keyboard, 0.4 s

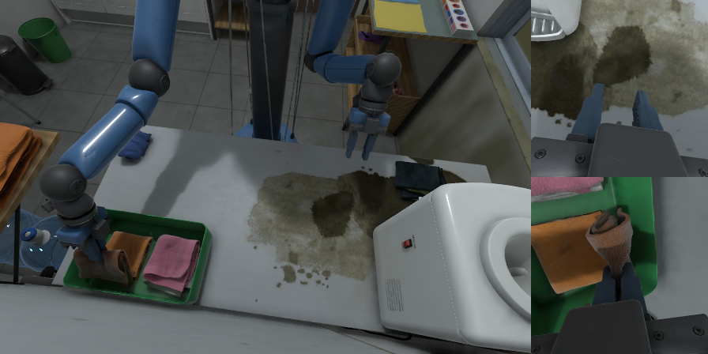R -409 648 111, -7 89 -46, -13 -47 -88, 10. L 276 588 380, -8 85 -53, -99 0 15, 36. Base. Camera 1540, 2 89 46, 100 -2 0

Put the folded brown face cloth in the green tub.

R> d5 f21 w32 i5 l1 x5
